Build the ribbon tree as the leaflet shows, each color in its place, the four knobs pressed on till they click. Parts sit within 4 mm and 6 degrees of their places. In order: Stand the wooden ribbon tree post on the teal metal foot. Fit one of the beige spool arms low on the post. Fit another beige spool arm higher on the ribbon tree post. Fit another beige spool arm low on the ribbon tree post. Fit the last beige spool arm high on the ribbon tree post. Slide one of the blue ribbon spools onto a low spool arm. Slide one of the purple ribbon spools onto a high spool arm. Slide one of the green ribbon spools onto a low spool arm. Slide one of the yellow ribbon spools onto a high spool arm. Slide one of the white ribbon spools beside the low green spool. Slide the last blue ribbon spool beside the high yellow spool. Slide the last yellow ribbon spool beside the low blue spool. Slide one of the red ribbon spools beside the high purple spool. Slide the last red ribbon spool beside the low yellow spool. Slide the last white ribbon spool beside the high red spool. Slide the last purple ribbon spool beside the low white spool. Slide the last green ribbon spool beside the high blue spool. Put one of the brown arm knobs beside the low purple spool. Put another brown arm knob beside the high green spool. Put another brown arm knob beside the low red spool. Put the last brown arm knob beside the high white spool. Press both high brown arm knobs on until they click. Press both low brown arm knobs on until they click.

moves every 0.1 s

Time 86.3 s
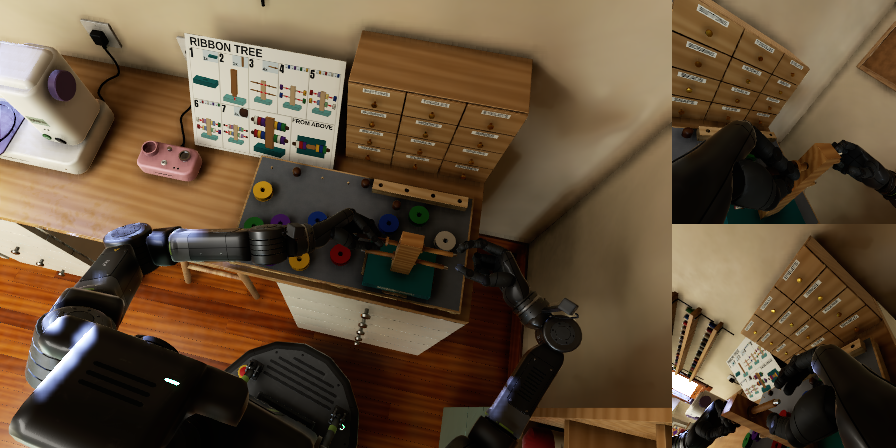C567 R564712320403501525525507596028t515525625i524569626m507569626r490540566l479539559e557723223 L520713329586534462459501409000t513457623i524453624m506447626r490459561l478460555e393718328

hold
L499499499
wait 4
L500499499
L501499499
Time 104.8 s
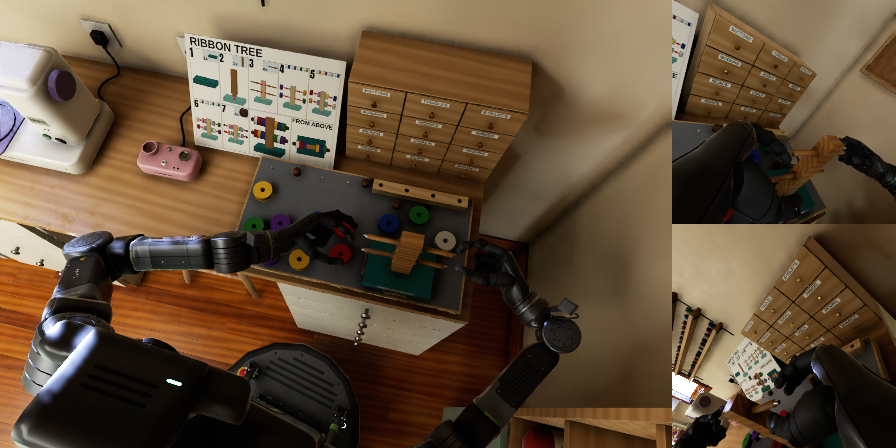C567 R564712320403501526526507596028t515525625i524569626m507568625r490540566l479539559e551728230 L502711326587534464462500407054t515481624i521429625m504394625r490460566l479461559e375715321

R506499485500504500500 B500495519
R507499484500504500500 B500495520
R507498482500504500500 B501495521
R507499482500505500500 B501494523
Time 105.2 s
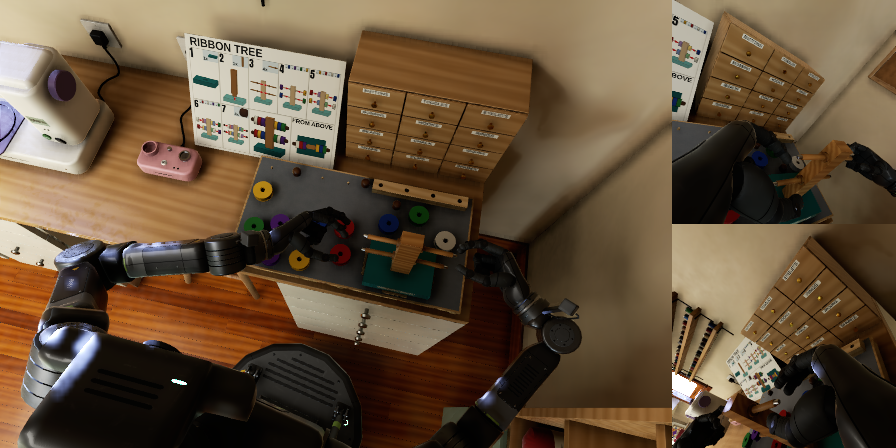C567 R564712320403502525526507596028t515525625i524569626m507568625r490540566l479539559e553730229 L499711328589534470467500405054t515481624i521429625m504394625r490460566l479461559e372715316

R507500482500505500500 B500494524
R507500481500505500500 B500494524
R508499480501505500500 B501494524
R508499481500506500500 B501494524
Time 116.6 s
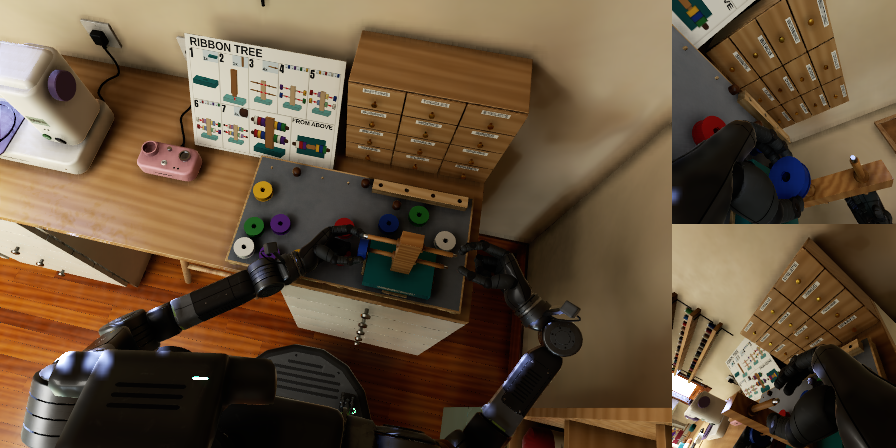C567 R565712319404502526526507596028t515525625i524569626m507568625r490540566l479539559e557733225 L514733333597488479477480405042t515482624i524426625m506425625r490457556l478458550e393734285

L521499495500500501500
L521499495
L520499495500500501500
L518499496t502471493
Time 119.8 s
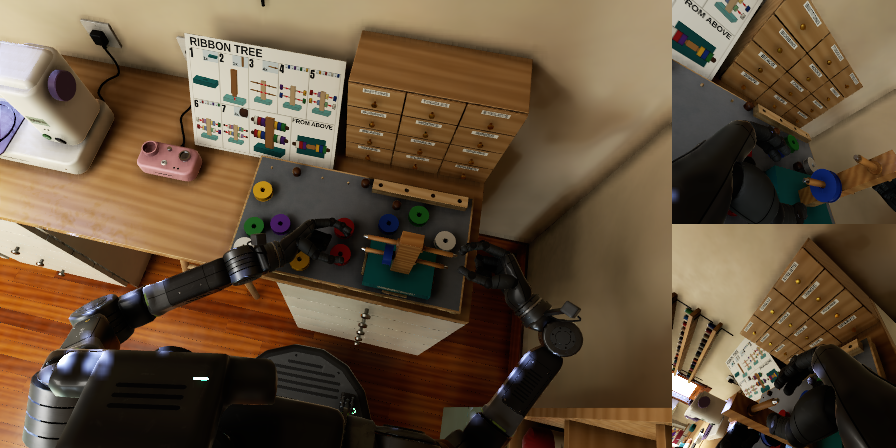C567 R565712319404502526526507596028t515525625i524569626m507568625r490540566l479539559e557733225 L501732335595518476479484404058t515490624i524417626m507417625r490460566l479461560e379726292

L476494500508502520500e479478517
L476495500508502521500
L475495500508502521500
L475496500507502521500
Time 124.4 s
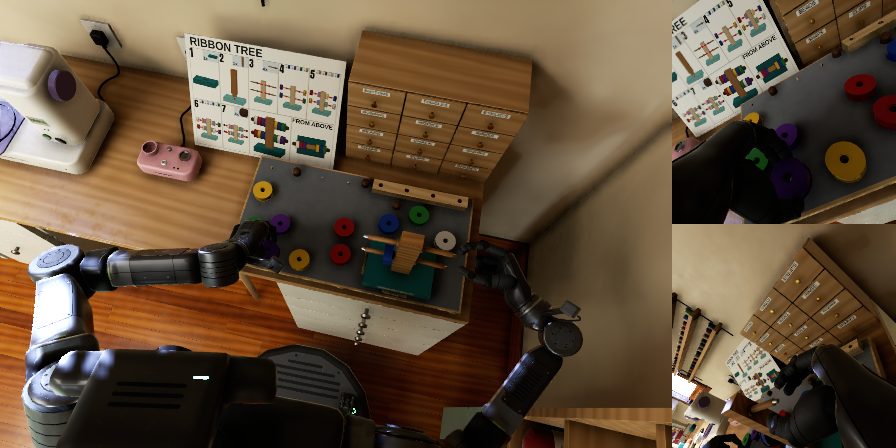C567 R565712319403502526526507596028t515525625i524569626m507568625r490540566l479539559e557733225 L459743337516599497485500401041t515482624i524426625m506426625r491460560l479460554e368703309

L507470499496502480500m500514496r500499497l500500498
L511472499495502479500
L513475499495502478500
L516477499496502478500r499499499l500499499
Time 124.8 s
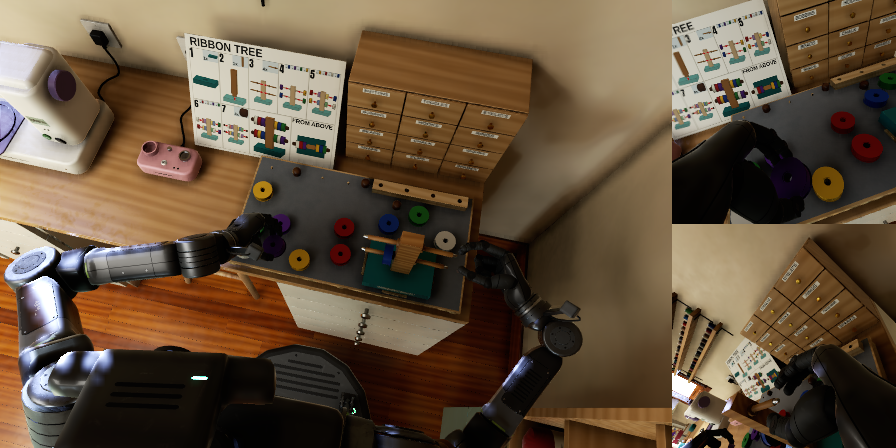C567 R565712319404502526526507596028t515525625i524569626m507568625r490540566l479539559e557733225 L464732336541591491482499402041t515482624i524426625m506426625r491459557l479460552e362700307

L517480499496501478500
L519482499495501479500
L520484500495501479500t502471492r500498499l500499499
L522485500495502479500
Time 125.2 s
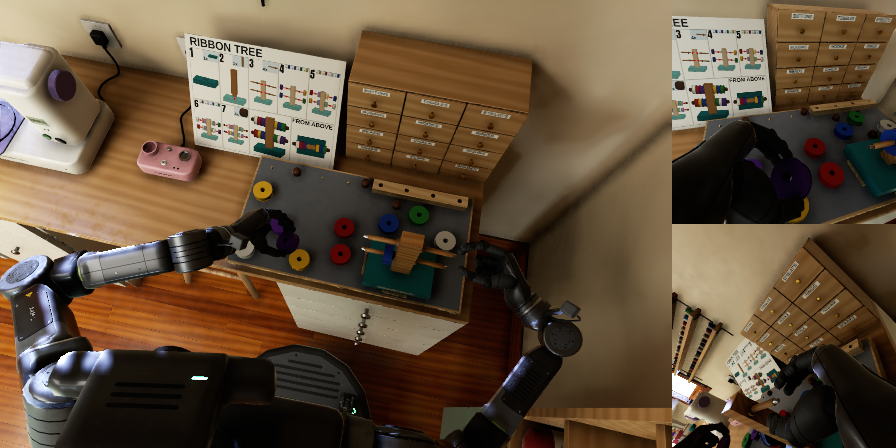C567 R565712319404502526526507596028t515525625i524569626m507568625r490540566l479539559e557733225 L472724335565575485480498402041t515482624i524426625m506426625r490458556l478459551e360702303

L522487500495501478500
L523488500495501478500e507514494
L524490500494500479500
L526491501494500479500
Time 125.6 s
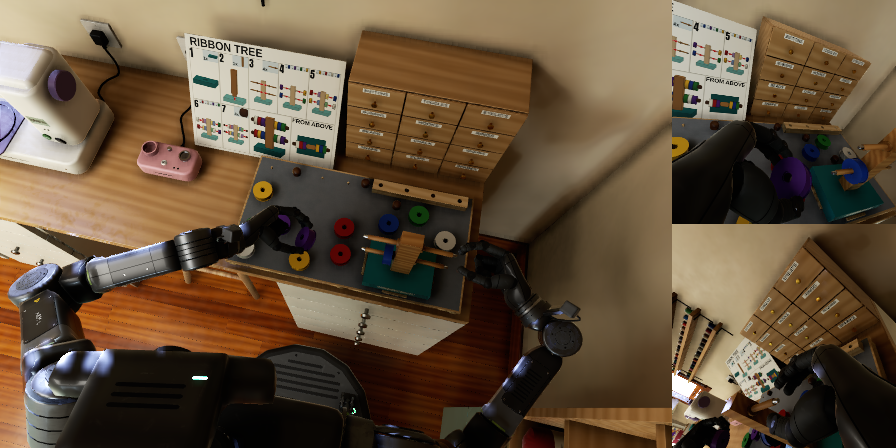C567 R565712319403502526526507596028t515525625i524569626m507568625r490540566l479539559e557733225 L482719335583553480478497403041t515482624i524426625m506426625r490457556l478458551e362707301

L526492501494500479500
L527493501495500479500
L527494501495500479500
L527495501494499479500
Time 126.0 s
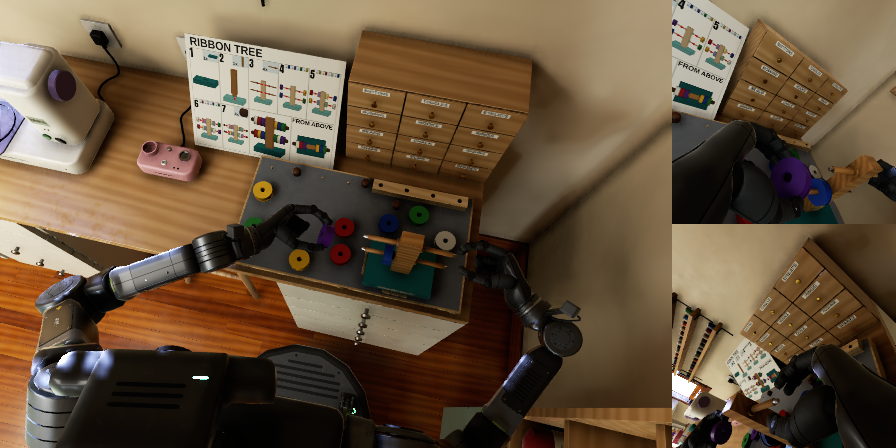C567 R565712319404502526526507596028t515525625i524569626m507568625r490540566l479539559e557733225 L493715335593527476476496403041t515482624i524426625m506426625r490457556l478458551e370717297

L527497500494499479500
L525498500495499480500
L522499500495499482500
L516500500496499485500
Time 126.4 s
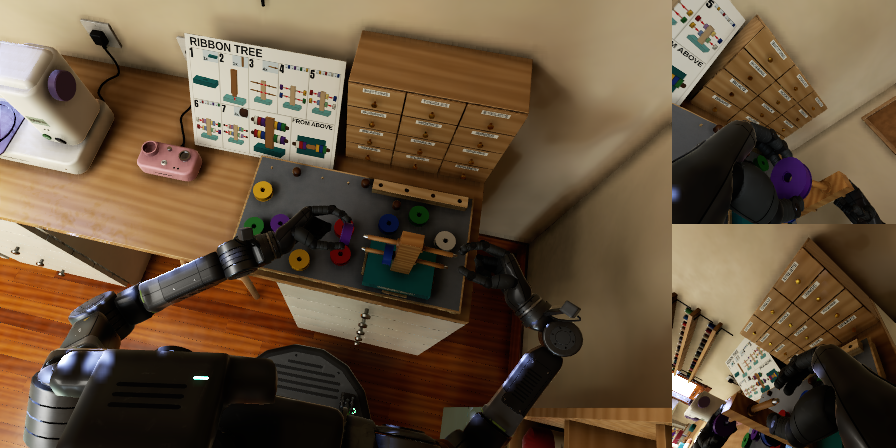C567 R565712319404502526526507596028t515525625i524569626m507568625r490540566l479539559e557733225 L503713335597500476476495403041t515482624i524426625m506426625r490457556l478458551e381727292

L510500499497499489500
L504500500498499493500
L501500500
hold
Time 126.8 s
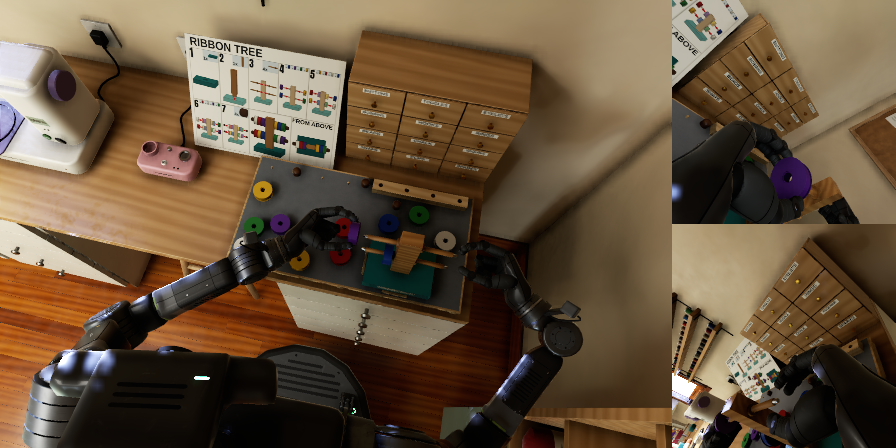C567 R565712319404502526526507596028t515525625i524569626m507568625r490540566l479539559e557733225 L506713335597488477476495403041t515482624i524426625m506426625r490457556l478458551e385731289

hold
hold
L500499500
L501499500500500501500
L502498499501500502500
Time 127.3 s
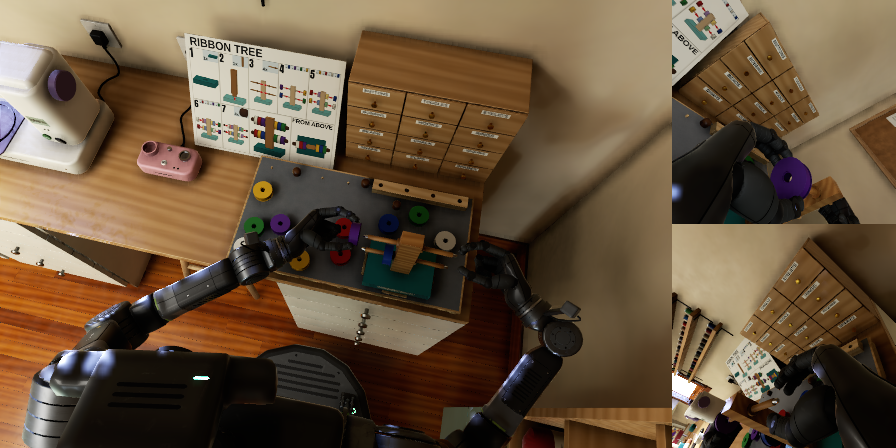C567 R565712319404502526526507596028t515525625i524569626m507568625r490540566l479539559e557733225 L507713335597489477477495403041t515482624i524426625m506426625r490457556l478458551e386731288

L503498499501499502500
L503499499
L503499499500499501500
L503499500
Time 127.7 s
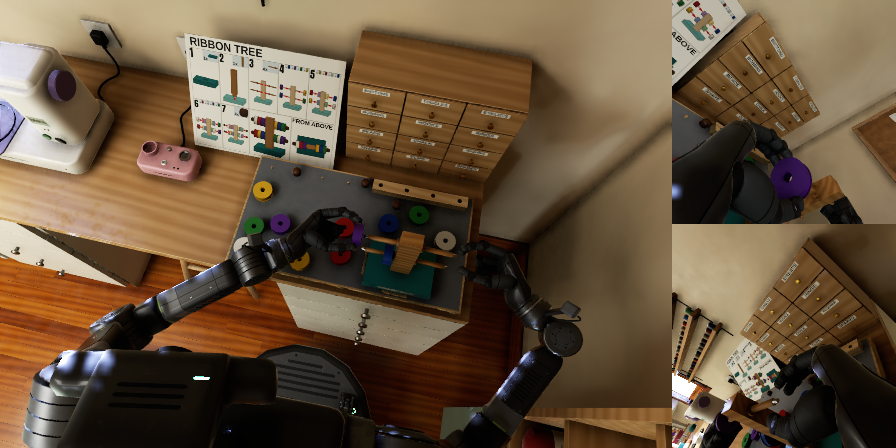C567 R565712319404502526526507596028t515525625i524569626m507568625r490540566l479539559e557733225 L508713334597492478478495403041t515482624i524426625m506426625r490457556l478458551e388732287

L504499499
L504500499
L504500499
L503499499
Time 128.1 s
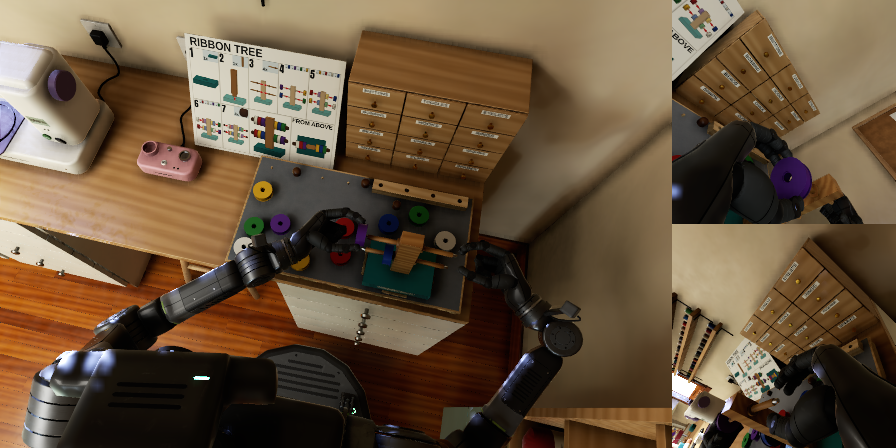C567 R565712319404502526526507596028t515525625i524569626m507568625r490540566l479539559e557733225 L510713334597492478478495403041t515482624i524426625m506426625r490457556l478458551e390733287

L502499500
hold
hold
hold
L507499498
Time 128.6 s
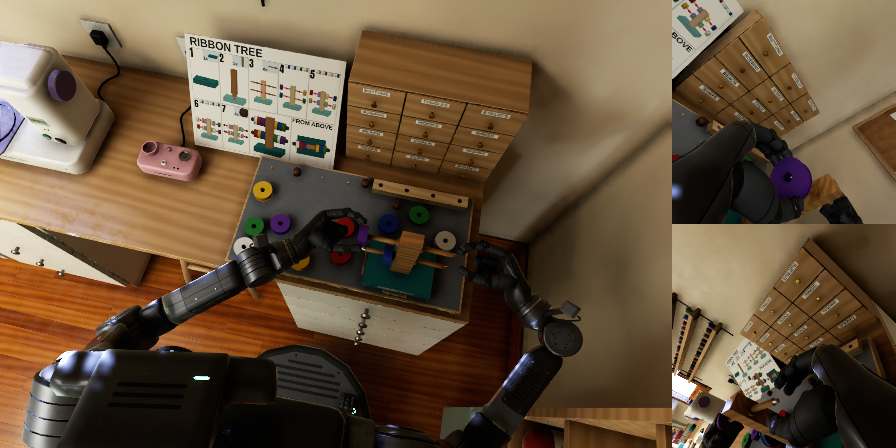C567 R565712319404502526526507596028t515525625i524569626m507568625r490540566l479539559e557733225 L511713334597492478478495403041t515482624i524426625m506426625r490457556l478458551e390733287

L514499496500500501500
L520499495
L520499495
L520499495
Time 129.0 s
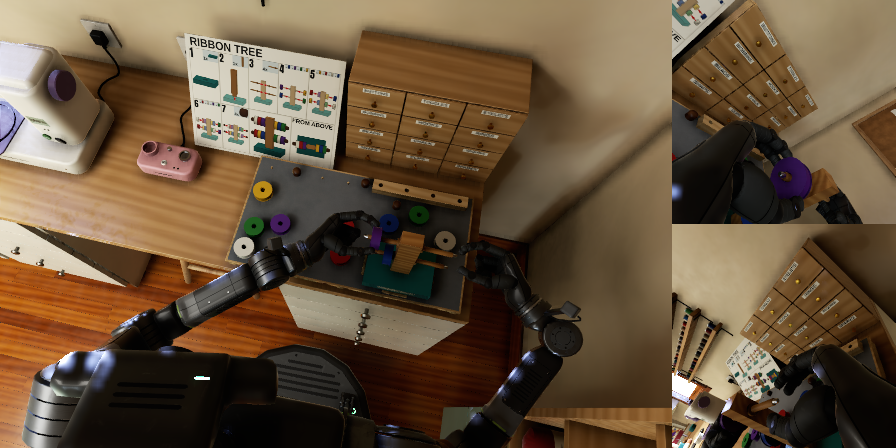C567 R565712319404502526526507596028t515525625i524569626m507568625r490540566l479539559e557733225 L519713332597493478478495403041t515482624i524426625m506426625r490457556l478458551e398735285

L520499495
L518499496
L516499496500500501500
L509499498
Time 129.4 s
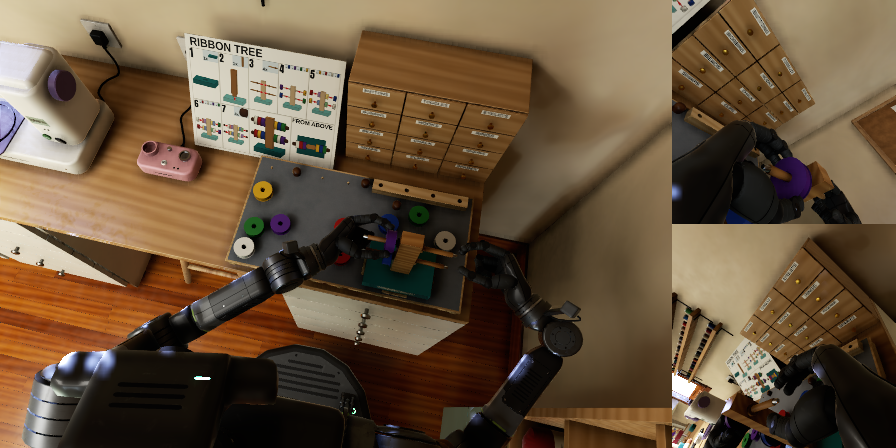C567 R565712319404502526526507596028t515525625i524569626m507568625r490540566l479539559e557733225 L526713330597493478478495403041t515482624i524426625m506426625r490457556l478458551e405737284

hold
hold
hold
Rt500495500i500505500m500505500 Lt501485497i498508498m501507498
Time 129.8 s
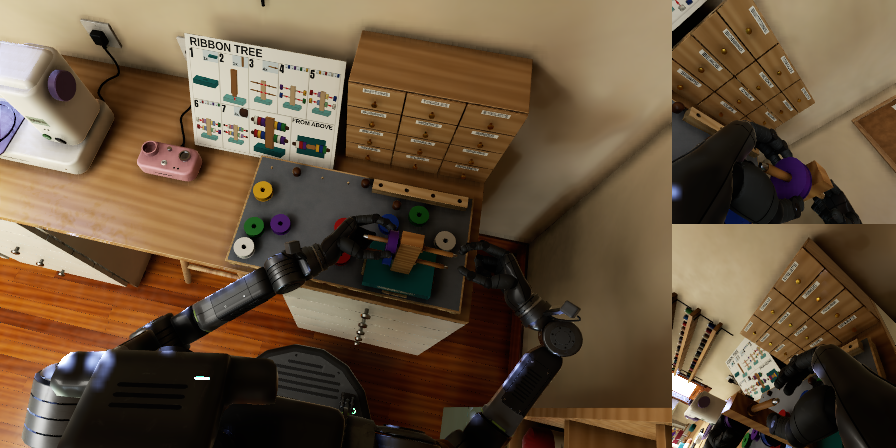C567 R565712319404502526526507596028t515525625i524569626m507569625r490540566l479539559e557733225 L526712330597494478478495403041t515482624i524426625m506426625r490457556l478458551e406737283

Rt500489500i500510500m500511500 Lt499500500i500501500m500501500
Rt500486500i500514500m500514500 Lt500501500i500499500m500499500
Lt500501500i500498500m500498500
Lt501501500i500497500m500498500
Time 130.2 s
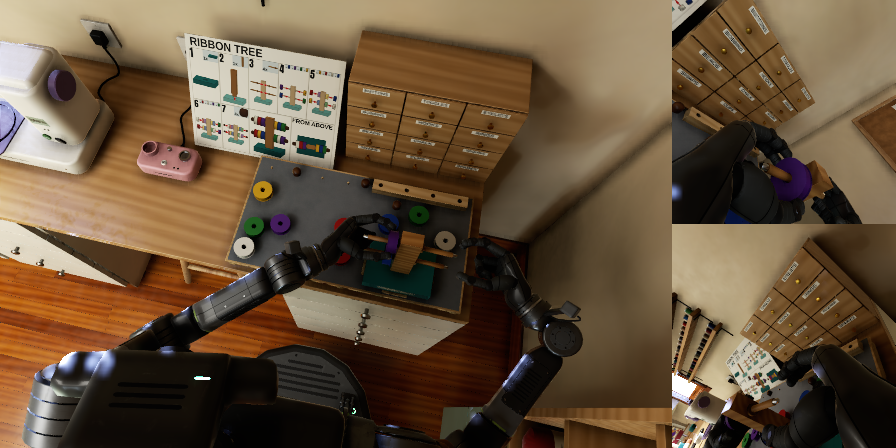C567 R565712319404502526526507596055t515512625i524582626m507583626r490540566l479539559e557733225 L526713330597494478478495403046t514485624i524424625m506424625r490457556l478458551e406737283

Lt500502500i500497500m500497500
Lt500507500i500493500m500492500r500501504l500501503
Lt500505500
Lm500496500r500502507l501502506
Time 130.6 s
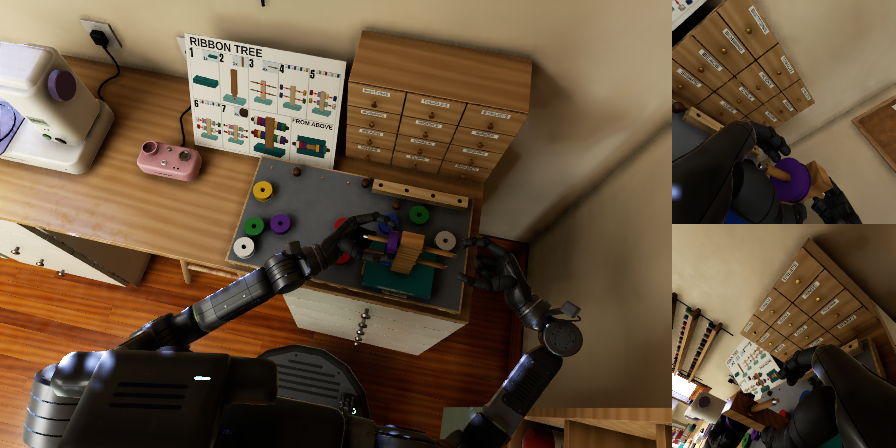C567 R565712319404502526526507596057t515511625i524583626m507583626r490540566l479539559e557733225 L526712330597494478478495403059t514490624i524417625m506417625r490458559l478459553e406737283

Lt501500500l500501503
R497492501 L493500502r500500503
R494480502 L480500505r500500502l500500502
R486466506501498497500 L467499508r500500502e466492509
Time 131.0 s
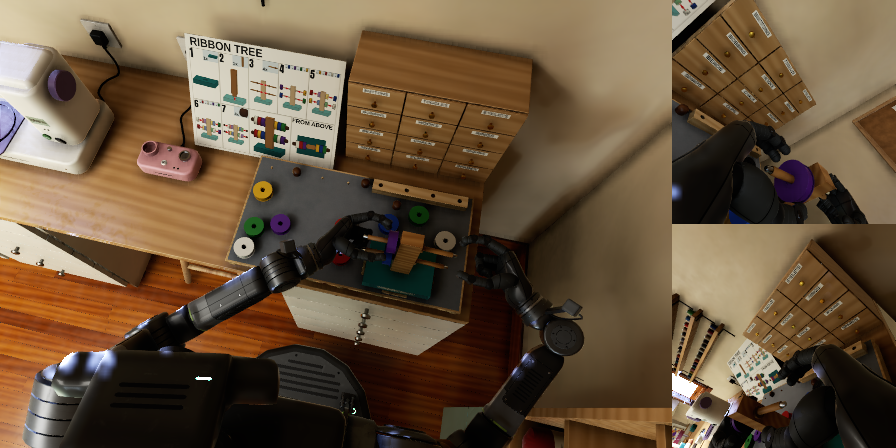C567 R564708319403502526526507596057t515511625i524583626m507583626r490540566l479539559e558733225 L522713331597494478478495403059t515490624i524416625m506417625r490459564l478460557e404736284

R476457511503496493500 L459499510
R466455515504493488500 L458499511500500501500r500500502l500500502
R458459518505491485500 L460499511500499504500r500501501
R452466520506490483500 L460498511501497510500
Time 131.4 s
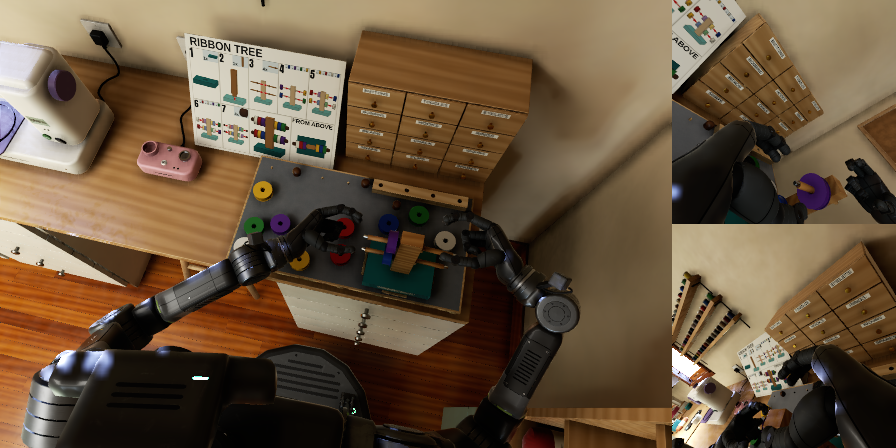C567 R550692325403516517517498599057t515511625i524583626m507583626r490540566l479539559e564729232 L506713335598497480479494402059t515490624i524416625m506417625r490460566l478461559e388732287

R448474520506489483500 L459498511501496515500l501500501
R446481520506489482500 L454498513501495519500
R445488519506490482500 L452499515501495520500e458471513
R444494519507490482500 L449499517500495521500e456464514
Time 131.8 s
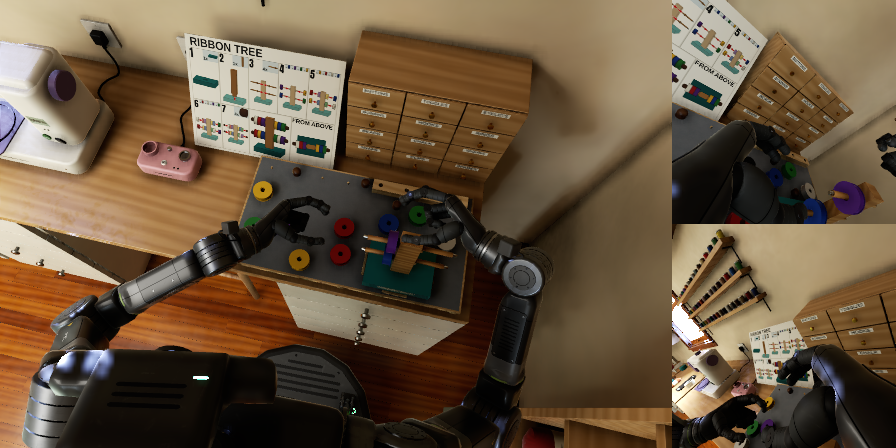C567 R530687332408538505501488599057t515511625i524583626m507583626r490540566l479539559e569724245 L489713340597522486488491401059t515490624i524416625m506417625r490460566l479461560e373724290

R443499519507489482500e495492539 L448499517500495521500e457460514
R444503519506489482500 L447498517500495521500e459457511
R444508518506490482500 L446499518501496521500
R444512517506490482500 L445499519500496521500
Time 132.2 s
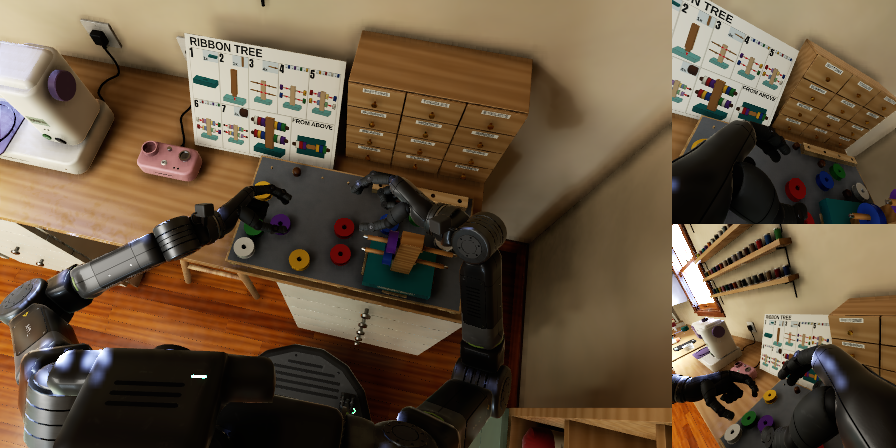C567 R509689339419559497483482597057t515511625i524583626m507583626r490540566l479539559e567720260 L468714348588548492497490401059t515490624i524416625m506417625r490460566l479461560e357708294

R444515516507489483500 L445500519500497521500
R445518515507489483500 L446499518500497521500
R446522515507490482500 L446499518500497522500
R447526514506490482500 L446500518500497522500
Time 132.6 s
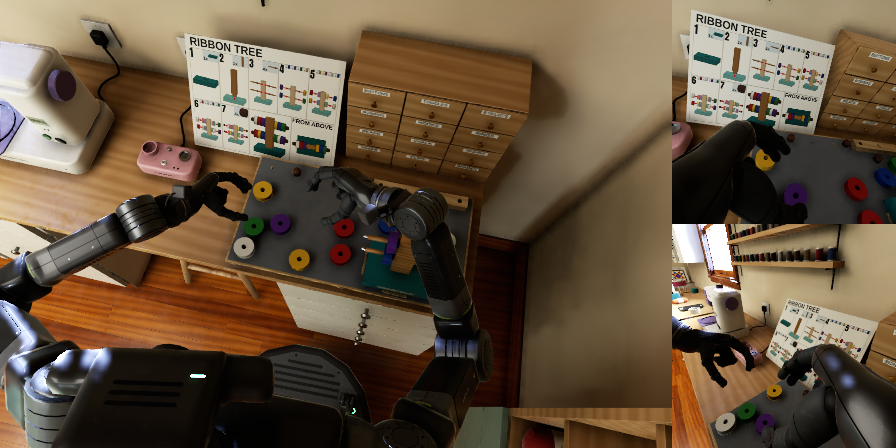C567 R489698345436576492465480591057t515511625i524583626m507583626r490540566l479539559e560717274 L446715355571570496505489401059t515490624i524416625m506417625r490460566l479461560e346693294

R448528514506490482500 L446500518500497521500
R450531513506489482500 L447500519500498521500
R451534513507489482500 L447500519500498522500
R453537511507489482500 L448501518500498522500
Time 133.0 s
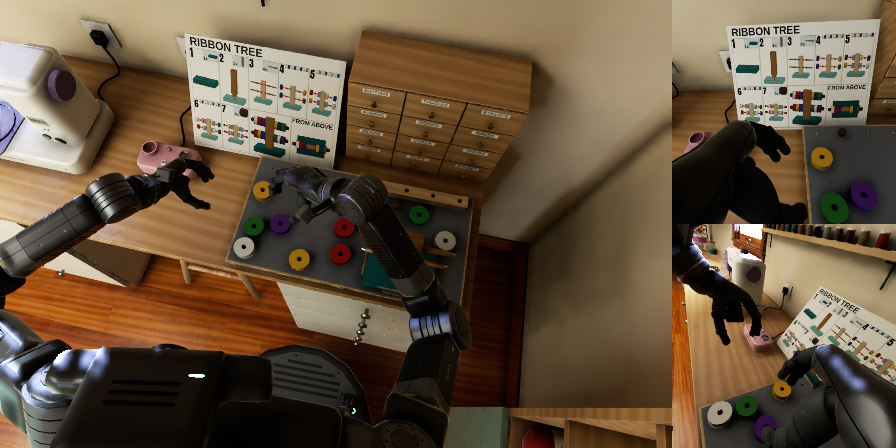C567 R470711350457590490448484584057t515511625i524583626m507583626r490540566l479539559e549715285 L425717363549587498510492401059t515490624i524416625m506417625r490460566l479461560e341683292

R454539510507490483500e474490523 L449501517500498522500
R457542509507490483500e475489521 L451501516501499522500
R461546509507490482500 L452501516501499522500
R465548507506490483500 L456501515501500521500
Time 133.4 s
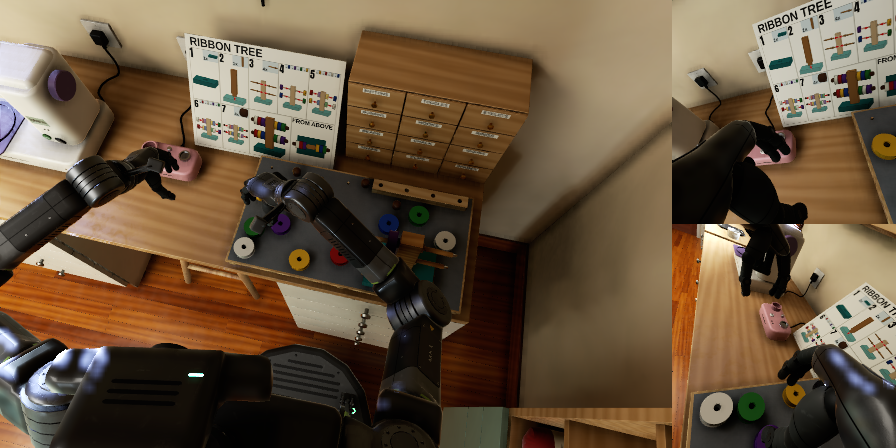C567 R455728354481598494433492574057t515511625i524583626m507583626r490540566l479539559e539711293 L404718369523597499514496401059t515490624i524416625m506417625r490460566l479461560e339679291

R471548505506490484500 L461501513501500520500
R480543503505492486500 L470501509501500517500
R489535501504494489500 L480501506501500513500
R495523499503496494500 L489500503501500509500
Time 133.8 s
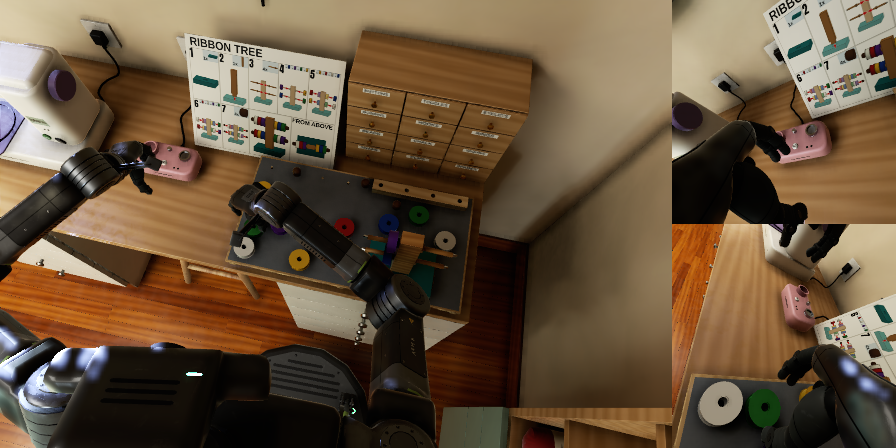C567 R448744356499600498426500567057t515511625i524583626m507583626r490540566l479539559e530711295 L392719373502600500514499401059t515490624i524416625m506417625r490460566l479461560e339678292

R499511499
hold
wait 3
L501499499
L502499498
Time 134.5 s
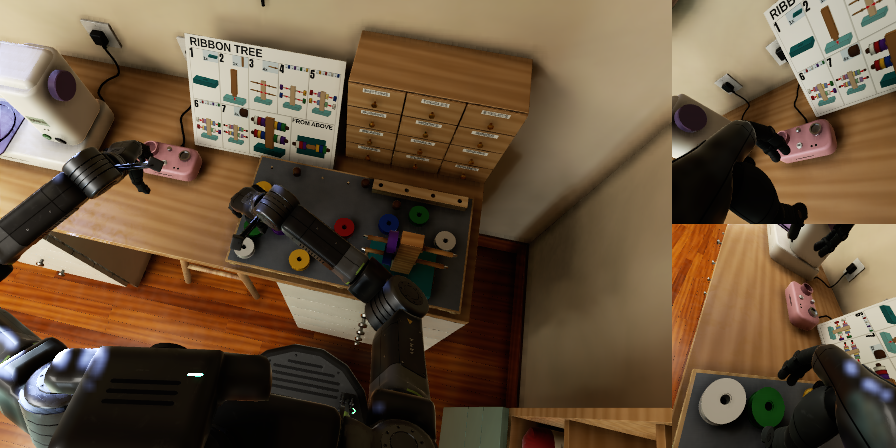C567 R448745356499600499425500566057t515511625i524583626m507583626r490540566l479539559e529712295 L392719374500600500514500401059t515490624i524416625m506417625r490460566l479461560e340678293

L503499497
hold
hold
hold
R501507498
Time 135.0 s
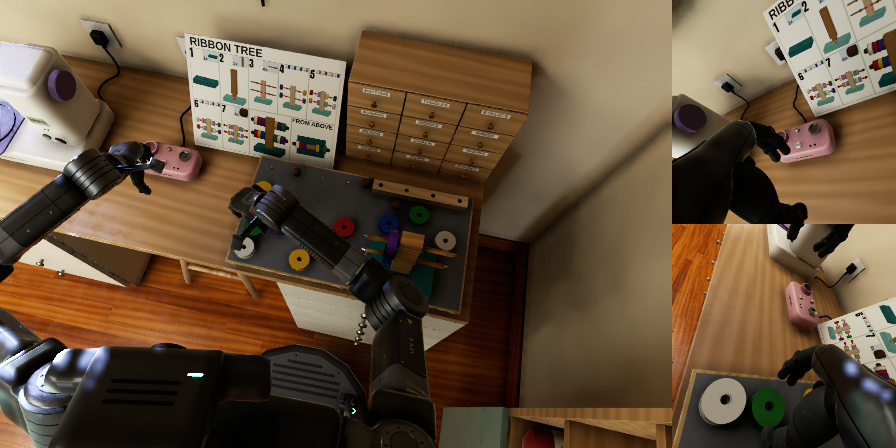C567 R448745356499600499425500566057t515511625i524583626m507583626r490540566l479539559e529712295 L392719373500600500514500401059t515490624i524416625m506417625r490460566l479461560e340678293

R501516498500500499500
R502521498
R501517498
R501510498
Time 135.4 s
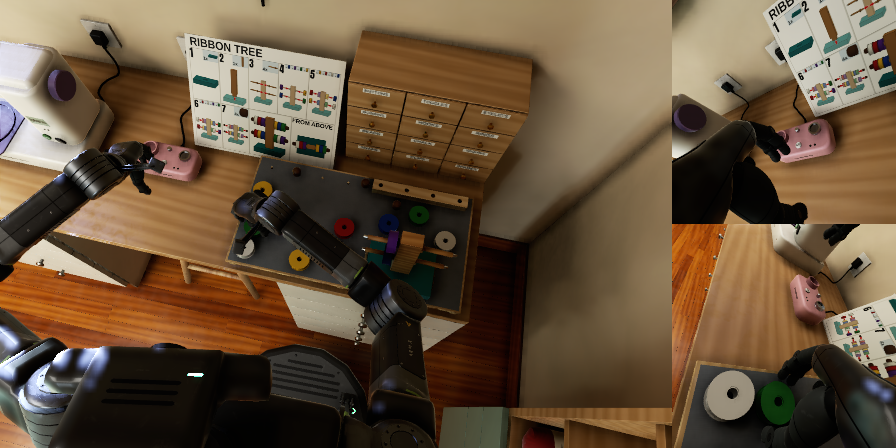C567 R448752355500600499425501566057t515511625i524583626m507583626r490540566l479539559e528714293 L392719373500600500514500401059t515490624i524416625m506417625r490460566l479461560e340678293

hold
hold
hold
Rt500504500i500497500m500497500
Rt500506500i500495500m500495500
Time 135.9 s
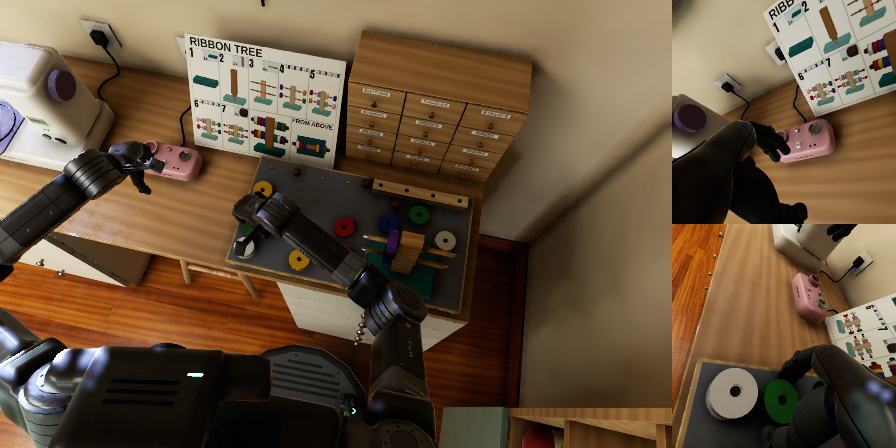C567 R448753355500600499425501566054t515513625i524582626m507582626r490540566l479539559e528714293 L392719373500600500514500401059t515490624i524416625m506417625r490460566l479461560e340678293

Rm500495500
Rt500505500i500495500m500495500
Rt500504500i500495500m500495500
Rt500499500i500495500m500494500
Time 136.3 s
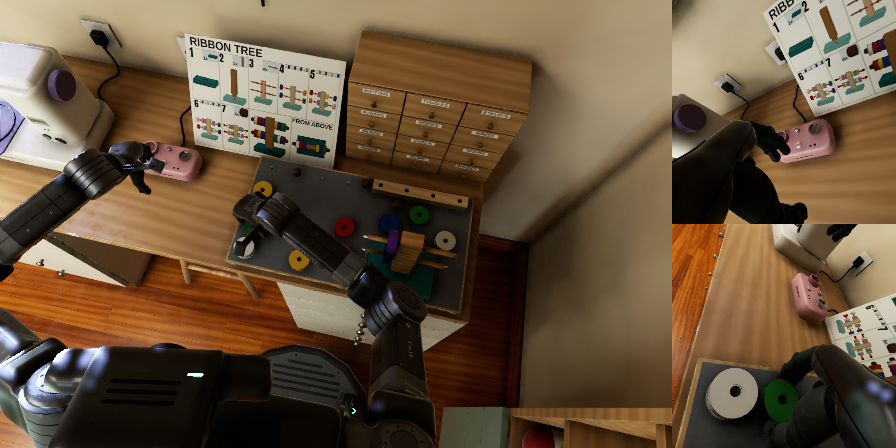C567 R448753355500600499425501566045t515516625i524577626m507576626r490540566l479539559e528714293 L392719373500600500514500401059t515490624i524416625m506417625r490460566l479461560e340678293

Rt501505499i500498499m500498499
Rt501517497i499494499m499494498r500500498l500500498
Rt502529493i499490498m499490496r500500497
Rt502529492i499487497m499487496l501500497
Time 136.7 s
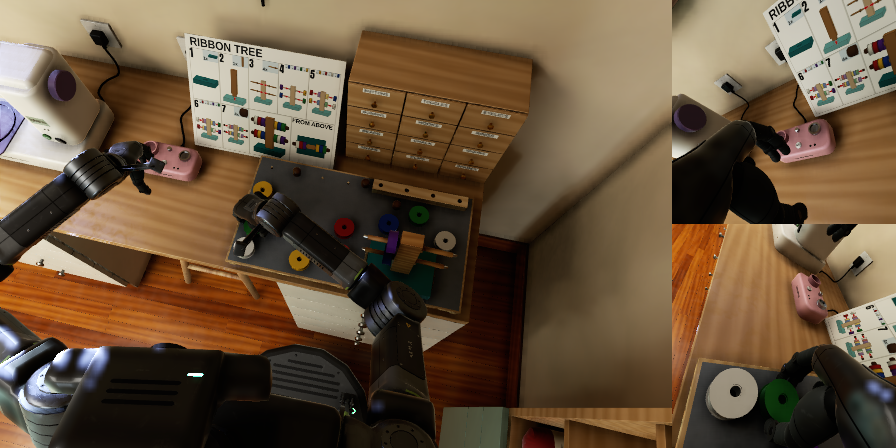C567 R448753355500600499425501566042t515519624i524576625m506576625r490540564l479539557e528714293 L392719373500600500514500401059t515490624i524416625m506417625r490460566l479461560e340678293

R500497499t502529492i499484497m500485496r500500497
R500488499r500500497l501501498
R500476499500500501500l500500498
R503465499500501503500r500500497l500500498
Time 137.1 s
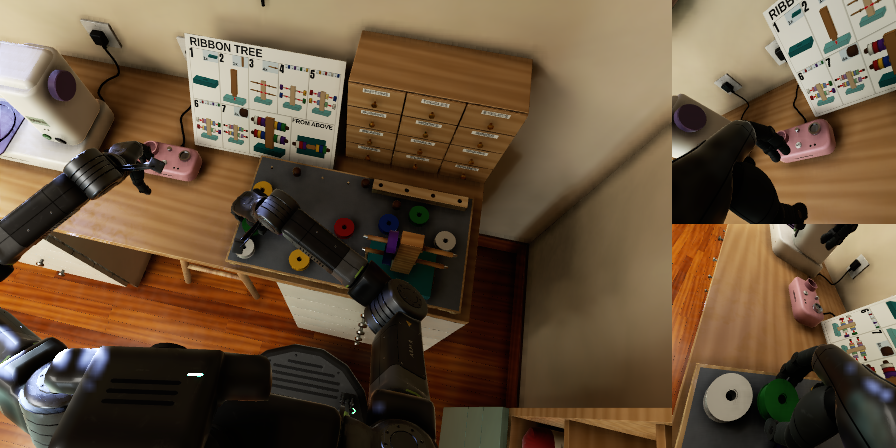C567 R448748355500600499425500566041t515519624i524576625m506575625r491540561l479540555e529713294 L392719373500600500514500401059t515490624i524416625m506417625r490460566l479461560e340678293

R506458498500502506500
R511451496500503508500r500501497l500501498
R516445494499504510500
R522442493499505511500
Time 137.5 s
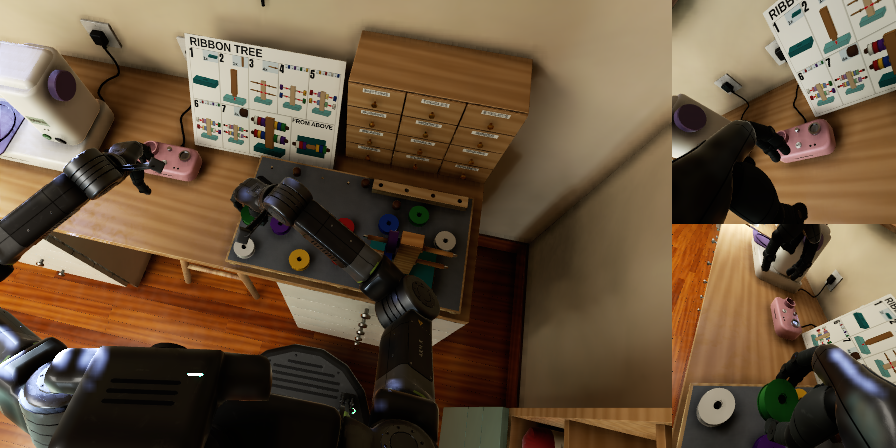C567 R452729354488599499428492569041t515519624i524576625m506575625r491541558l479541553e534710295 L392719373500600500514500401059t515490624i524416625m506417625r490460566l479461560e340678293

R527443491498505512500r499501498l500501498
R530446490498505512500
R533447489498504513500e529492495
R536450488499504513500
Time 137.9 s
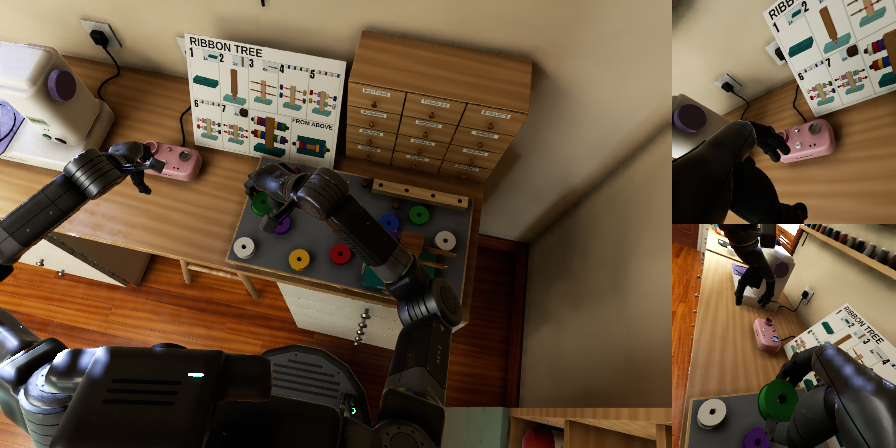C567 R463708351472596499435482574041t515519624i524576625m506575625r490542556l478541551e544708293 L392719373500600500514500401059t515490624i524416625m506417625r490460566l479461560e340678293

R539451487499505513500
R541454485498505513500
R543456485497505514500
R545459485497505514500
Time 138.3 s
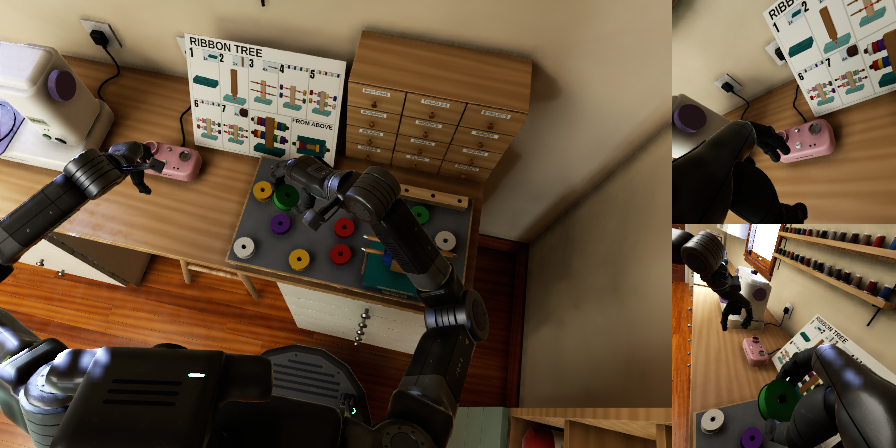C567 R478691345456590499444473579041t515519624i524576625m506575625r490542556l478541551e556706289 L392719373500600500514500401059t515490624i524416625m506417625r490460566l479461560e340678293

R548461484498505515500
R550464483498505515500
R552468483497505515500
R554472483497505516500
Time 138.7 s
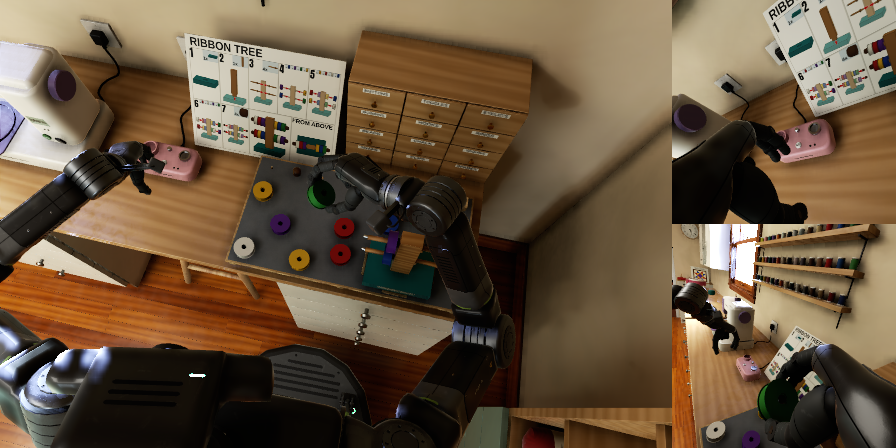C567 R496677339439579501456465583041t515519624i524576625m506575625r490542556l478541551e567706279 L392719373500600500514500401059t515490624i524416625m506417625r490460566l479461560e340678293

R556476482497505517500
R558481482497506518500e519511462
R559485481496506518500e514513462 Le500497501
R560492482496506518500
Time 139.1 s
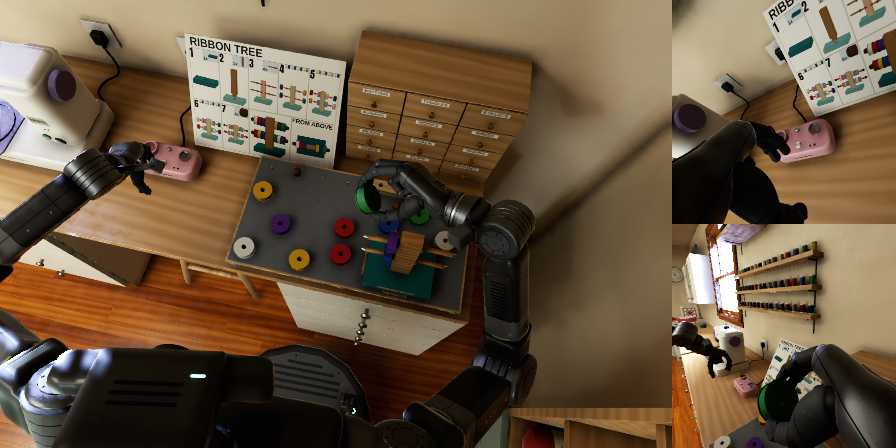C567 R517669332422563504472460587041t515519624i524576625m506575625r490542556l478541551e575710265 L392719373500600500514500401059t515490624i524416625m506417625r490460566l479461560e340678293

R561498482496506518500
R561507482495506519500
R560515483495506519500
R557524484495506519500
